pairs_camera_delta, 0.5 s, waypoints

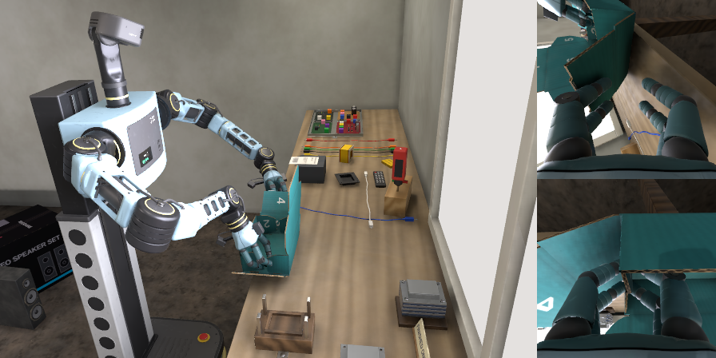R -12 238 1255, 49 82 30, 18 -43 88, 0, tips 18 -2 129, 19 11 129, -19 6 126, -19 -7 126. L 45 82 1528, 28 72 -64, 6 65 76, 38, tips 19 27 131, 19 -27 131, -19 -27 131, -19 27 131. Base. Camera 776, -6 -91 -42

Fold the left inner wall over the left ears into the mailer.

R: position x=+0 y=+5 z=+1 rotation rx=-0.1 ry=-0.1 rz=+0.4 thumb thumb_x=+1 thumb_y=+14 thumb_z=-8 index index_x=+0 index_y=-18 index_z=-9 middle middle_x=+0 middle_y=-12 middle_z=-7 ring ring_x=+0 ring_y=+12 ring_z=-7 | L: position x=-13 y=+6 z=-77 rotation rx=-0.5 ry=+8.3 rz=+1.6 grip=-1 index index_x=+0 index_y=+0 index_z=+0 middle middle_x=+0 middle_y=+0 middle_z=+0 ring ring_x=+0 ring_y=+0 ring_z=+0 | base forward=+0 left=+0 turn_left=+0.0
